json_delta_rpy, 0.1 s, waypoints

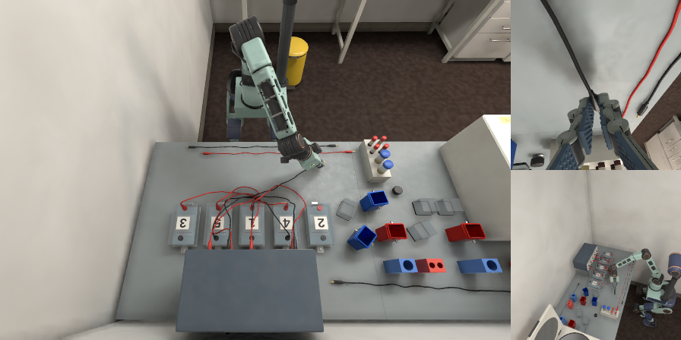R 446 266 50, -20 54 -82, -93 -36 -1, 10. Base. Camera 887 5 889, -44 0 -90, 0 100 0

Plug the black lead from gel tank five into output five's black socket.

{"arm": {"position": {"x": 40.0, "y": -80.6, "z": 63.5}, "rotation": {"roll": -0.1, "pitch": 0.3, "yaw": -20.8}, "grip": 0.00}, "base": {"forward": 0.2, "left": -0.4, "turn_left": 0.0}}
